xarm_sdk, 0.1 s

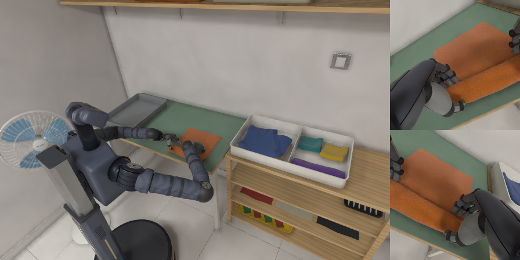R 558 -156 815, 7 20 -98, 99 12 10, 39, tips 15 20 124, 21 74 125, 4 74 125, -12 75 121, -27 76 109. L 544 2 815, 12 -18 -98, -99 -12 -10, 39, tips 15 -20 124, 21 -74 125, 4 -74 125, -13 -75 122, -27 -76 109. Base. Camera -283 -960 1880, 59 54 -60, 62 -78 -9
right.set_servo_cartesian([558.3, -156.0, 814.9, 174.4, -10.9, 97.8])
right.set_gripper_position(346)
right.move_thumb(15.0, 19.7, 124.2)
right.move_index(20.8, 73.8, 125.5)
right.move_middle(3.9, 73.9, 125.2)
right.move_ring(-12.2, 74.6, 121.4)
right.move_little(-27.5, 76.4, 109.1)
left.set_servo_cartesian([543.6, 2.2, 815.4, -174.4, -11.0, -84.3])
left.set_gripper_position(343)
left.move_thumb(14.8, -20.0, 124.0)
left.move_index(20.7, -73.7, 125.0)
left.move_middle(4.0, -73.7, 125.5)
left.move_ring(-12.7, -74.9, 122.0)
left.move_little(-27.1, -76.0, 109.3)
base.move(0.0, 0.0, 0.0)

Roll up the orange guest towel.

right.set_servo_cartesian([550.6, -157.0, 810.6, 170.6, -10.8, 98.5])
right.set_gripper_position(348)
right.move_thumb(15.1, 19.7, 124.2)
right.move_middle(4.0, 74.0, 125.1)
right.move_little(-27.6, 76.6, 109.0)
left.set_servo_cartesian([535.4, 1.2, 810.4, -170.6, -10.9, -85.0])
left.set_gripper_position(346)
left.move_thumb(14.9, -19.8, 124.0)
left.move_index(20.6, -74.2, 124.8)
left.move_middle(4.0, -73.8, 125.2)
left.move_ring(-12.7, -75.0, 121.9)
left.move_little(-27.1, -76.2, 109.3)
base.move(-0.2, 0.0, 0.0)
